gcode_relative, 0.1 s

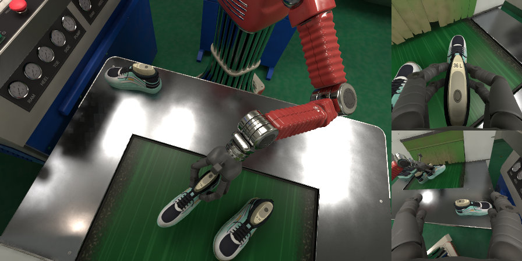R 470 -14 321, 46 74 -49, 79 -59 -17, 126, tips 18 -74 147, 18 74 147, -18 74 147, -18 -74 147. L 577 584 133, 71 16 -68, 22 -98 0, 24, tips 18 19 144, 18 -21 145, -18 -28 145, -18 27 144. Camera 654 645 753, -22 -33 -92, -88 48 4

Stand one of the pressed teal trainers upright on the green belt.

T2 G91 G1 X-0.9 Y11.9 Z-11.4 A-0.3 B0.4 C0.7 S9.0
